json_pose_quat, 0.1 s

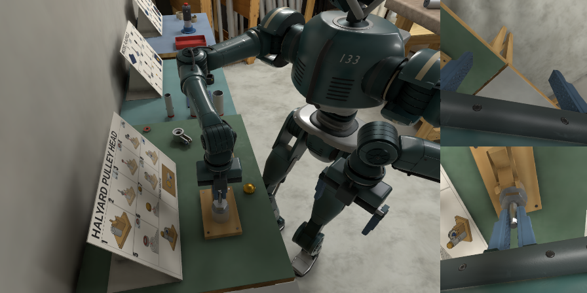R 487 -15 131, -1 0 -100, -82 57 1, 11. L 350 248 214, -1 -1 -100, 0 100 -1, 110. Base. Camera 773 333 746, -46 -55 -69, -75 66 -2
{"right": {"position": [0.487, -0.015, 0.131], "rotation": [0.005, 0.462, -0.887, 0.000], "gripper": 0.011}, "left": {"position": [0.350, 0.248, 0.214], "rotation": [0.004, -0.001, -1.000, 0.003], "gripper": 0.110}, "base": [0.000, 0.000, 0.000]}

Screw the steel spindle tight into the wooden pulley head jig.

{"right": {"position": [0.487, -0.015, 0.126], "gripper": 0.000}}
